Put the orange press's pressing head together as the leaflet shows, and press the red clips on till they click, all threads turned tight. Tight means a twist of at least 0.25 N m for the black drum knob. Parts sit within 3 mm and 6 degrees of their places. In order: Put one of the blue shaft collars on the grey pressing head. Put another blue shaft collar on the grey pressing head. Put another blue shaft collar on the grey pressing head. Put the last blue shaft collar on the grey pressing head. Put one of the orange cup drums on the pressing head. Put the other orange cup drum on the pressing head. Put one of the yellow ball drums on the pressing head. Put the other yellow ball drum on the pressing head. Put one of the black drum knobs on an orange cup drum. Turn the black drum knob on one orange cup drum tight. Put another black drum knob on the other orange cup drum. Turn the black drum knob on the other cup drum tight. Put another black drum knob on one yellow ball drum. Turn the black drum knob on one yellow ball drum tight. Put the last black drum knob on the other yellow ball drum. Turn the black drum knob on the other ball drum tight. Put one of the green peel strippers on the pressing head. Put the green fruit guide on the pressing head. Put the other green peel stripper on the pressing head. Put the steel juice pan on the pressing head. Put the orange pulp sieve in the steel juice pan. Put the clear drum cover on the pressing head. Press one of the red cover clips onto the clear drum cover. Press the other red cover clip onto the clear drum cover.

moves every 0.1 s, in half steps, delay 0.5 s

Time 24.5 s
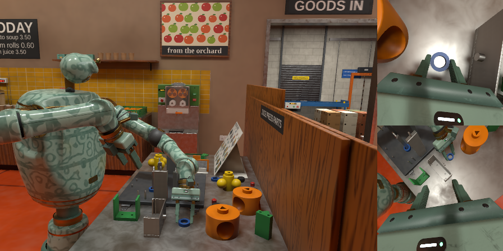C510 R455569467531584544582500442057e376532408 L499636493495584446400499509044e464572582

L501450506
L499416512
L495400521
L494392525499500502500
L493392530
L491400540
L486408557
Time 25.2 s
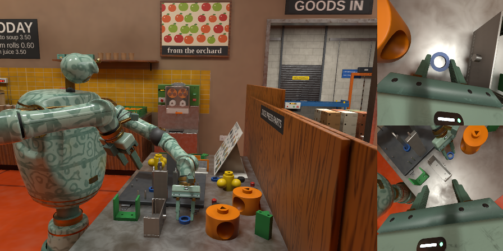C510 R456569467531584545582500442057e376532408 L499629494496584447400500509044e467568586

L484426577
L482444593e495482592
L480468602e484494600
L478486605
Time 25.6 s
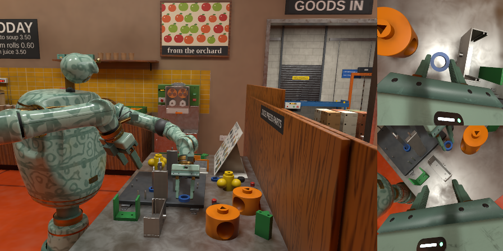C510 R456569467531584545582500442057e376532408 L498607499496584446400501508044e471557597

L476496608
L477500610500500503500
L477504610
L479510604
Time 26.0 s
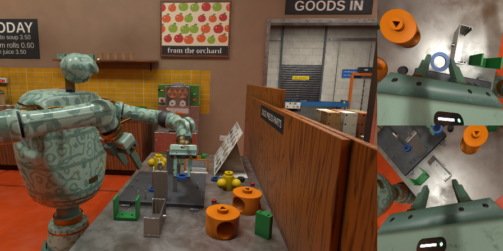C510 R455569467531584545582500442057e376532408 L494593516496584446400501508044e470552616

L482512583
L486510557
L493506527
L499502509
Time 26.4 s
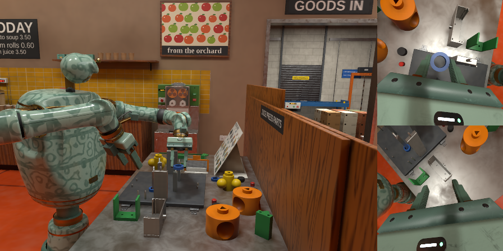C510 R455569467531584545582500442057e376532408 L490593538496584446400501508044e462551637

hold
hold
hold
hold
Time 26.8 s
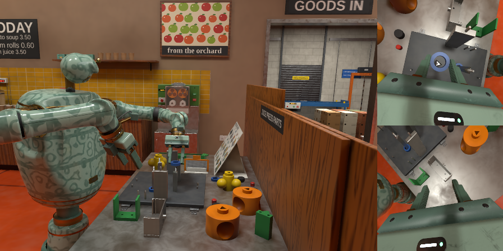C510 R455569467531584545582500442057e376532408 L487595554496584446400500508044e455551647

hold
L501520498
L502540497
L502544497
L501538498
L499542502
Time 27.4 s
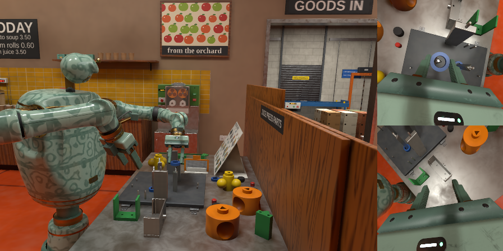C510 R455569467531584544582500442057e376532408 L487595554496584446400500509044e455551647

L499550502
L499558502
L497564500
L499566502
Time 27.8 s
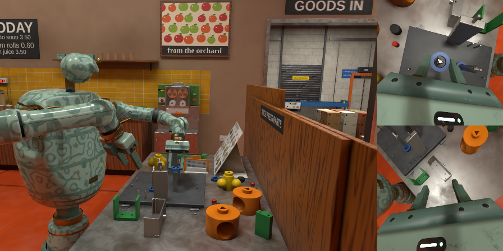C510 R456569467531584544582500442057e376532408 L487603553495584446400500509044e456554646

L499566502
L498556503
L498544503
L498524503
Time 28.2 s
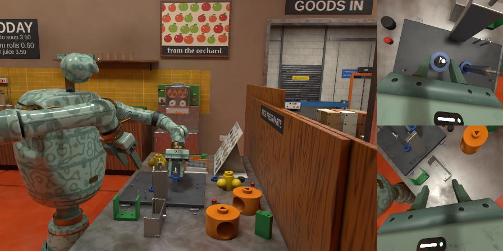C510 R456569467531584544582500442057e376532408 L487615553495584446400500509044e455559645

hold
hold
L499502502500502500514
hold
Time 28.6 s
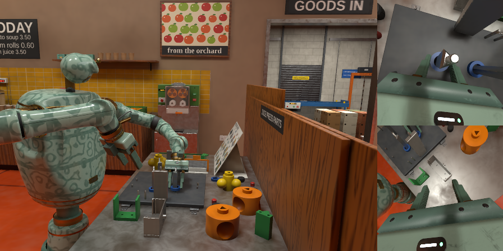C510 R456569467531584544582500442057e376532408 L487627553496584446400500508044e454564644

hold
hold
R499502487 L496490502503500500500
R501506464 L496468499504498501500
R501510437 L500440490513494499500
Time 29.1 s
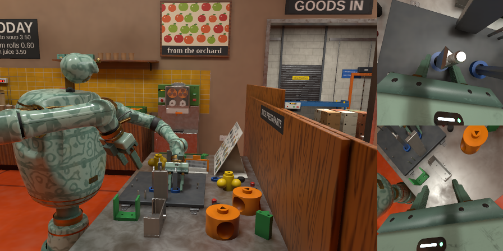C510 R456569467531584544582500442057e376532408 L488628553496584445400500509058e454564643

R502514412 L501420478524488498500
R502518398 L500410470531484498503
R503520396e481502496 L498408469534482500500
R505518398 L500408470536482501500e550428430
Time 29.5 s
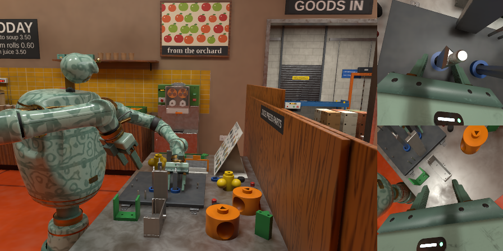C510 R456570465531584544582500442057e375533408 L487627553495584446400500509058e455563644

R505516398 L498406472536482501500e547420418
R502518398 L498404472535482503500
R503518401499500502500 L496408472534482505500
R502516415 L495422476529486504503
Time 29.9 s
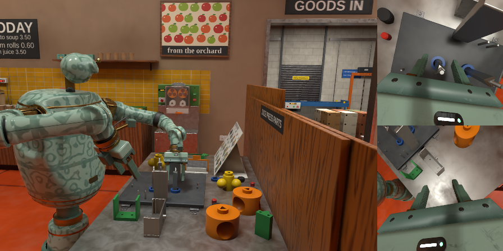C510 R457573447532584545582500442057e369534407 L487611549500592461400500500061e462554636

R503512438 L497442483522490504500
R501506464 L497466490513494502500
R501500486 L497484498
hold
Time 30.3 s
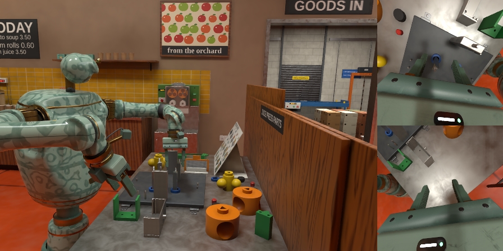C510 R458577425532583545582500442057e370535407 L487591543502599486401500486061e471537619

L500500503500500500500
hold
hold
hold
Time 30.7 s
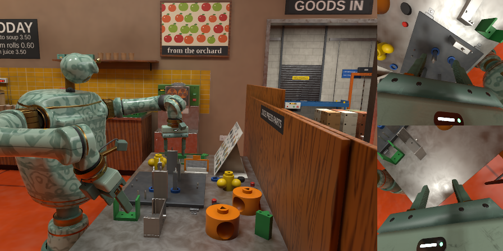C510 R459579413532584545582500442057e372535407 L486581540500600500402500479064e472529611

B500501503
B501502511
B501504523
B502507535
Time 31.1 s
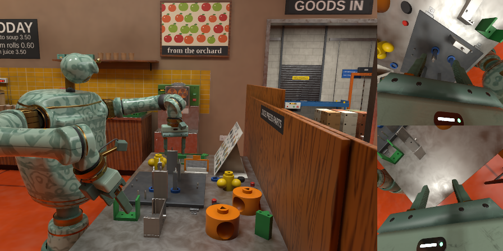C510 R459579413532584545582500442057e372535407 L486581540500600501402500479064e472529611

B502510546
B503512556
B503513565
B504515572
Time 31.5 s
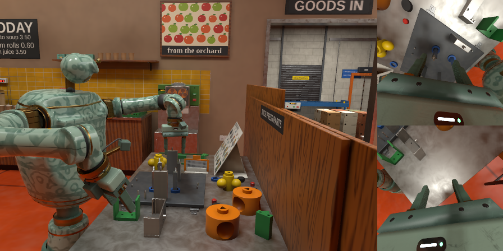C510 R464579417530584546583500445057e377535408 L487581544500600501403500476064e470529615

B504516577
B504517579
B503517580
B503516579
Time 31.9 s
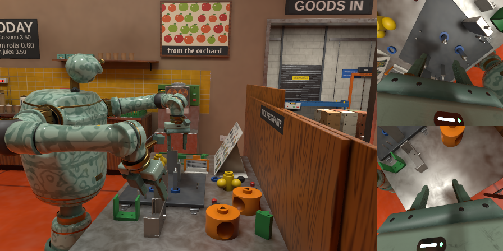C510 R485579439523584550591500459057e401535416 L488581568500600501408500461064e460529635

B504515576
B504515571
B503514564
B503511555
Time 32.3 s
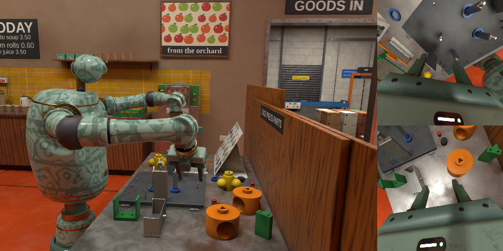C510 R510579476510584554598500481057e433535434 L483581602500600500419500441064e441529661

B502509545
B502507534
B501505522
B501502510
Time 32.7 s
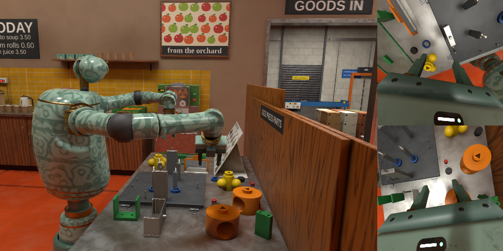C510 R524579514499584554600500502057e458535457 L471581632500600500433500426064e418529680

L500498497
hold
hold
hold
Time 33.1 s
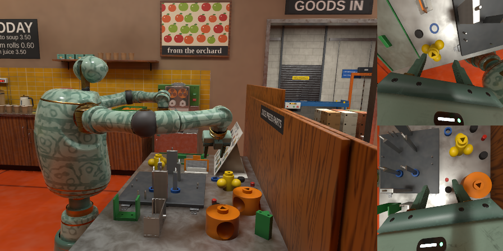C510 R528579534493584554599500512057e468535470 L463581645500600500441500419064e405529688

hold
hold
hold
L509524501
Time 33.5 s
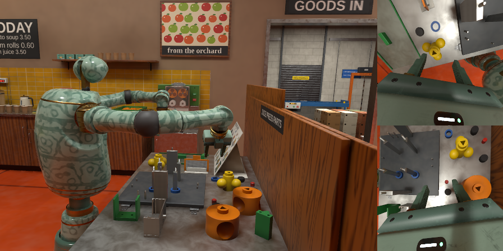C510 R528579534493584554599500513057e469535471 L463581645500600501442500419064e405529688

L518554503
L529582504
L535596503
L536602504
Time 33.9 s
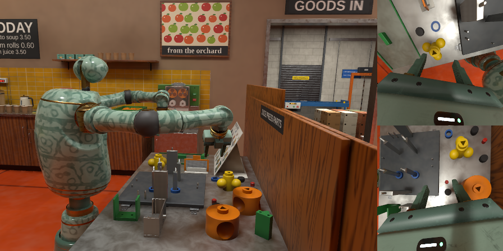C510 R528579534493584554599500513057e469535471 L463581646500600501442500419064e405529688

L536604504
L538602505501498498500
L536598504
L528578503
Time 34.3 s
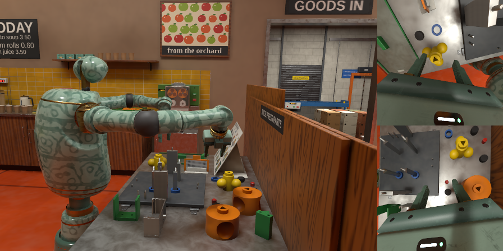C510 R528579534493584554599500513057e469535471 L469596646499600500442500419064e408538686

L519554501
L509528501
hold
L500500500
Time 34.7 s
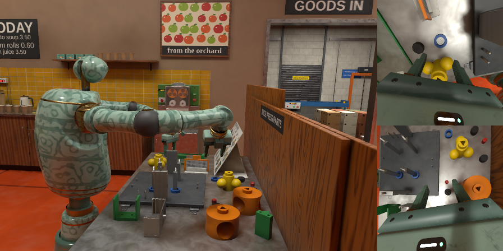C510 R528579534493584554599500513057e469535471 L477618647499600500443500418064e414550679

hold
hold
hold
L501524488
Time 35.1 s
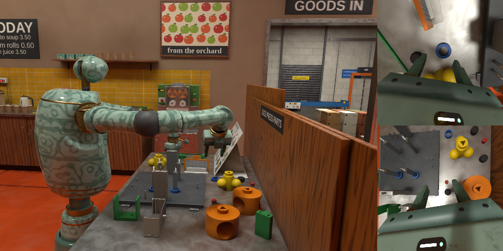C510 R528579534493584554599500513057e469535471 L479625647500600500443500418064e415554677

L502550480
L503558482
L500548493
L498530499
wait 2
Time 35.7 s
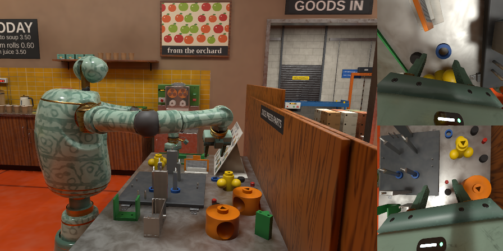C510 R528579534493584554599500513057e469535471 L480629646500600500443500418064e416557674

L500498500500500500460
L500498500500500500460
L498498499500500500460
L498500499500500500490
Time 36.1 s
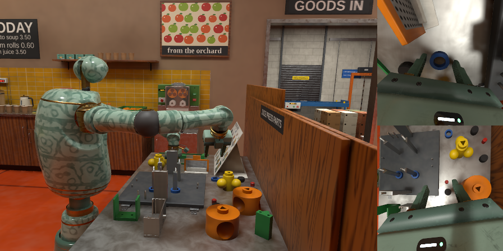C510 R528579534493584554599500513057e469535471 L480637644500600500443500418064e417561672

L499500502500500500490
L499500502500500500490
hold
L498498499
